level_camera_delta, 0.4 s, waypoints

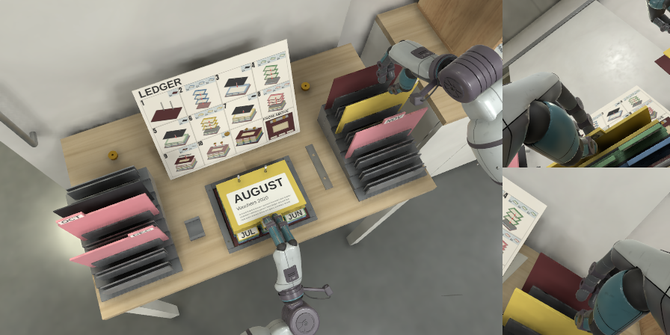R 339 842 568, -4 99 11, -36 -12 92, 13, tips 22 41 153, 33 74 154, 9 74 154. L 51 1040 264, -35 27 90, 7 96 -26, 0, tips 23 -47 154, 31 -66 153, 5 -66 152. Base. Camera 1114, -1 93 38, 100 1 0

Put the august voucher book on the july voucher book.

R500523499501500500501t500500500i500500500m500499500 L501500498500500500500t500500500i500499500m500500500 B500500500
